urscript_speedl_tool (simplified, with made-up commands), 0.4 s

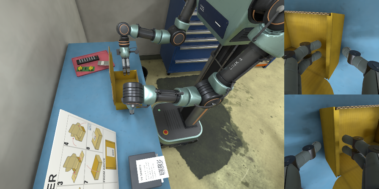R -62 599 610, 7 90 -42, 14 -43 -89, 39, tips 0 -29 145, 12 27 146, -12 28 147. L -24 590 377, -7 90 43, 15 43 -89, 39, tips 0 29 146, 12 -27 146, -12 -27 147. Base. Camera 662, 5 81 59, 100 -6 0

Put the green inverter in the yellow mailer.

right: speedl(in_tool([0.071, -0.036, -0.148, -0.12, -0.07, 0.16]), a=5)
right: rq_move(158)
right: set_thumb([0.000, 0.000, 0.000])
right: set_index([0.000, 0.000, 0.000])
right: set_middle([0.000, 0.000, 0.000])
left: speedl(in_tool([0.073, 0.022, -0.164, 0.25, -0.13, 0.06]), a=5)
left: rq_move(153)
left: set_thumb([0.000, 0.000, 0.000])
left: set_index([0.000, 0.000, 0.000])
left: set_middle([0.000, 0.000, 0.000])
set_base([0.000, 0.000, 0.000])
